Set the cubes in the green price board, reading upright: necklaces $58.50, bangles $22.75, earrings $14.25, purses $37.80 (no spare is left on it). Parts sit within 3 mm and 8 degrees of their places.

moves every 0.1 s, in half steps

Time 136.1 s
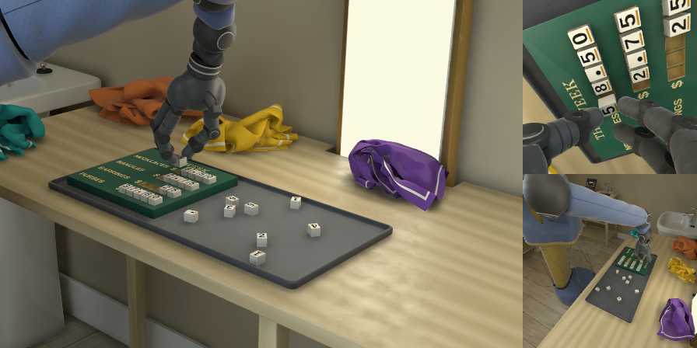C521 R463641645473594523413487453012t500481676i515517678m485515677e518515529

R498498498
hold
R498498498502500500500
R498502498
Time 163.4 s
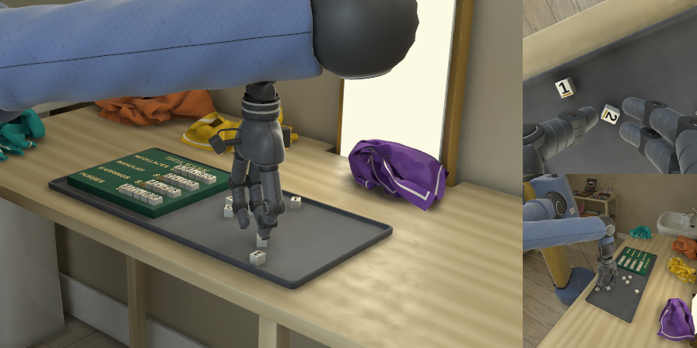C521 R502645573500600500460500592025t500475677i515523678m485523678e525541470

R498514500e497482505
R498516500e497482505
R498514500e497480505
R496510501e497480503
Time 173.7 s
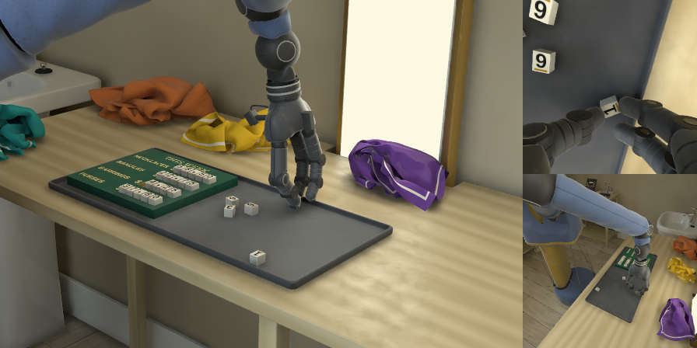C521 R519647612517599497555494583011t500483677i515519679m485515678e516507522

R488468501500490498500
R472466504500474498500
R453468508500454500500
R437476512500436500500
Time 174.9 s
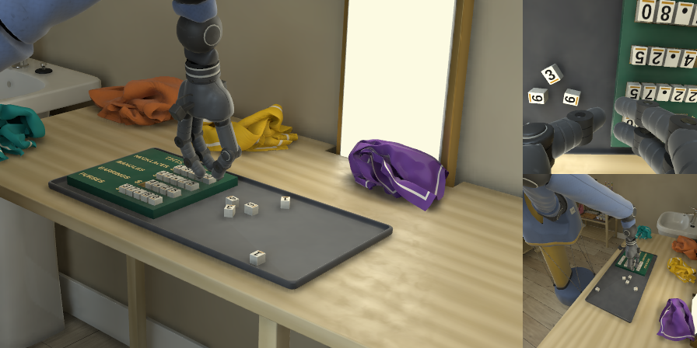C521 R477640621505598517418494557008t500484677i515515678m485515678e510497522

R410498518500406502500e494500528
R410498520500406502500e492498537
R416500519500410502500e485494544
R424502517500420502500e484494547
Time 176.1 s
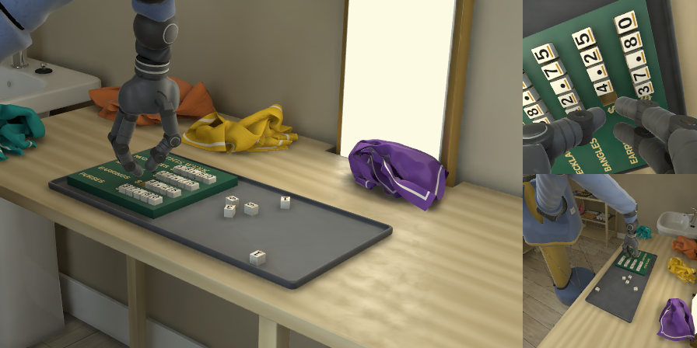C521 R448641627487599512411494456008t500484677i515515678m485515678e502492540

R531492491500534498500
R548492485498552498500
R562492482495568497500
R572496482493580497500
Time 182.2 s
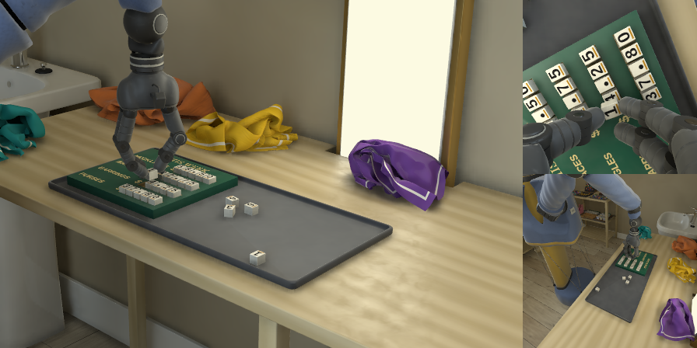C521 R450641627500600500407500463012t500483676i515519678m485516677e500494550

R473500506500474502500e514530509
R488500501500488500500
hold
hold
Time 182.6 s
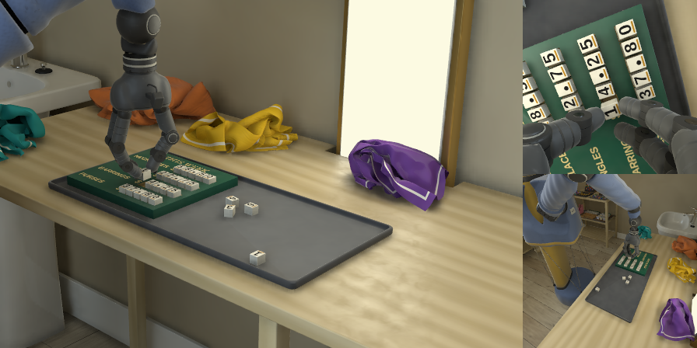C521 R448642628500600500411500455012t500483676i515519678m485516677e501497552

R498496498500502502500
hold
hold
R500504500502502500500
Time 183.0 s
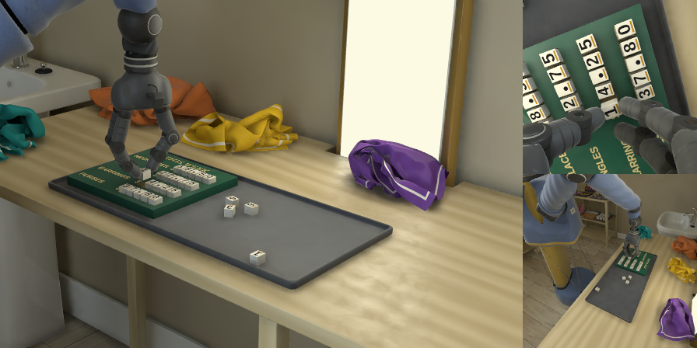C521 R448642628499600500410499456012t500483676i515519678m485516677e501497551

R500508500502504500500
R500512498
R498510498
R498508498500500498500
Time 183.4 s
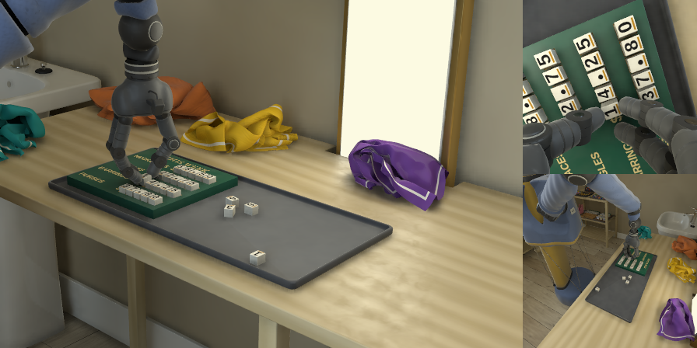C521 R448645628499600500410500457012t500483676i515519678m485516677e502499552

R498506498
hold
hold
hold
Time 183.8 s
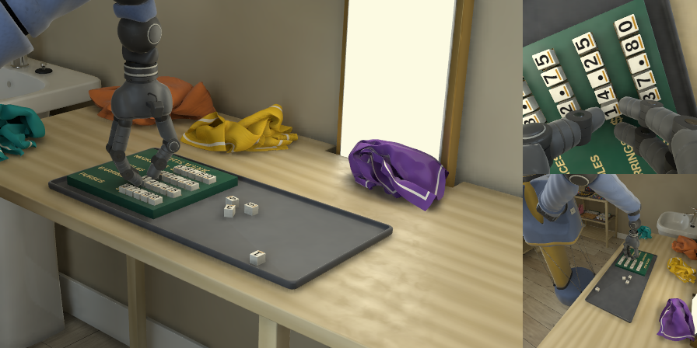C521 R448645628500600500410500457012t500483676i515519678m485516677e501499553

R498498498t500501500i500498499
Rt500499500i500499500
Rt500498500i500502500m500502500
Rt500497500i500503500m500503500
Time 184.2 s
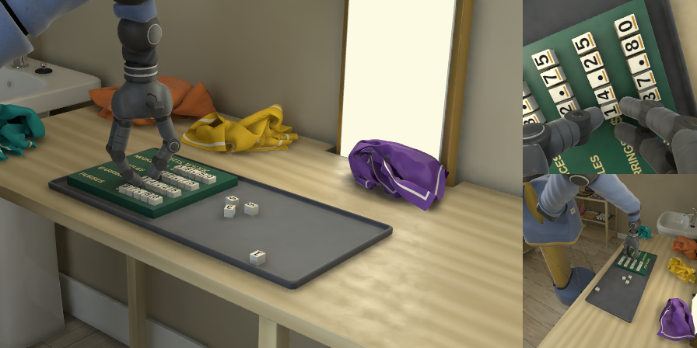C521 R448646628500600500410500457014t500481677i515520678m485517677e501499553

Rt500497500i500504500m500504500
Rt500497500i500502500
Rm500503501
Rt500498500i500499500
R498494498
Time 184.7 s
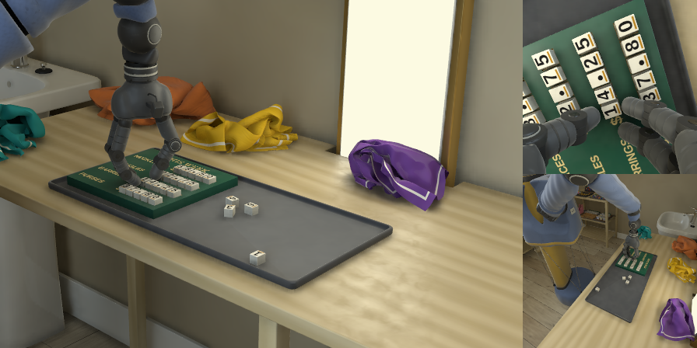C521 R448646628500600500410500457021t500477677i515522678m485521678e501499553

R498490498m500501500
R498482498
R498474500
R495436497e521510467
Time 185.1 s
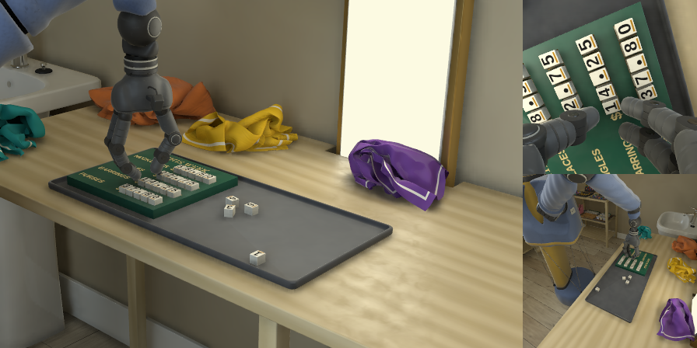C521 R448641628500600500410500457022t500477677i515521678m485521678e501497552

R494374491e530504434
R496346480e514474423
R492376473
R489420470
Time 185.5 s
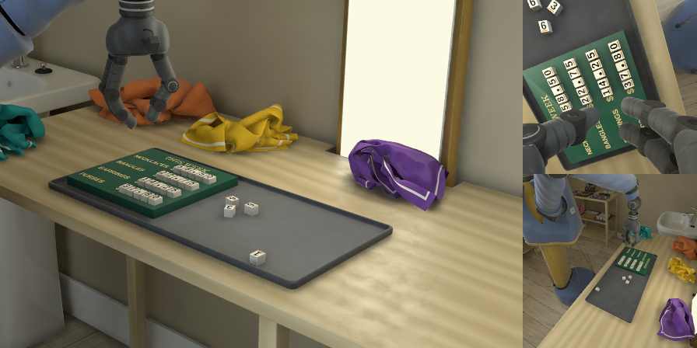C521 R447614623500600501410501457022t500477677i515521678m485521678e504493537

R492458471
R494480475
R495492479498500500500
R495494485
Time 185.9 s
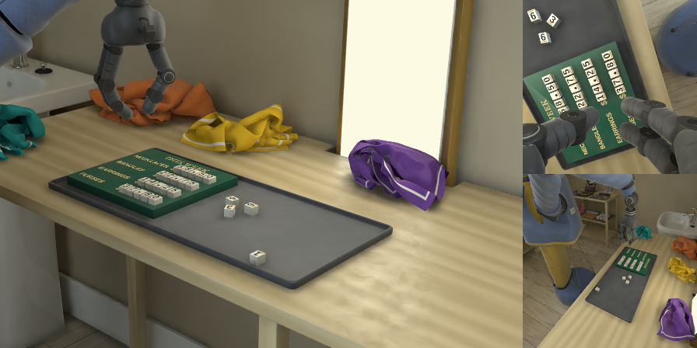C521 R447611618500600501410500457022t500477677i515521678m485521678e504491531

R494496491
hold
hold
hold
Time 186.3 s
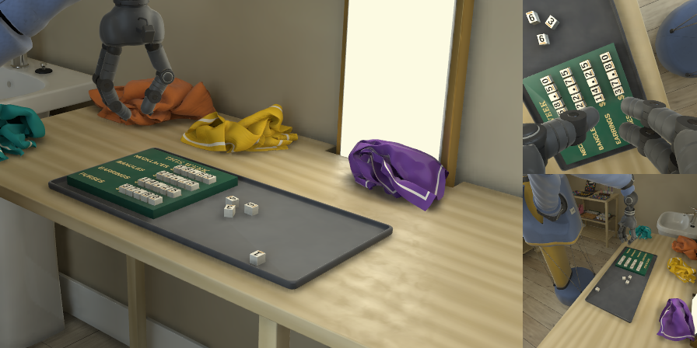C521 R446610618500600500410500457022t500477677i515521678m485521678e504491531

hold
hold
hold
hold
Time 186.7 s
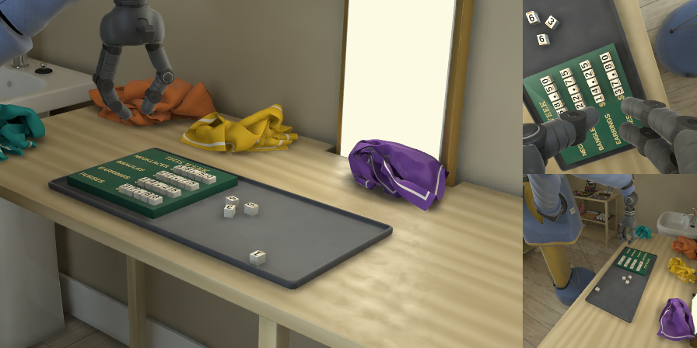C521 R446610618500600500410500457022t500477677i515521678m485521678e504491531

hold
hold
hold
hold
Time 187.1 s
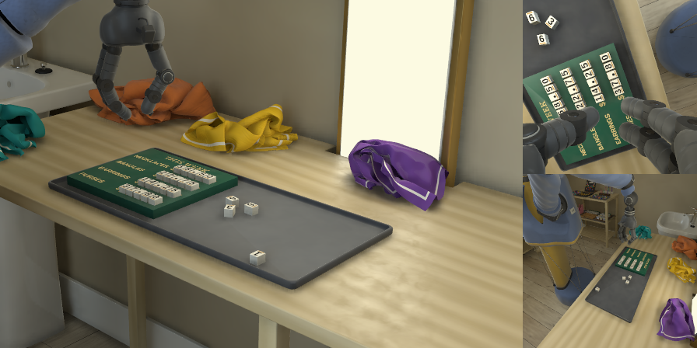C521 R446610618500600500410500457022t500477677i515521678m485521678e504491531

done
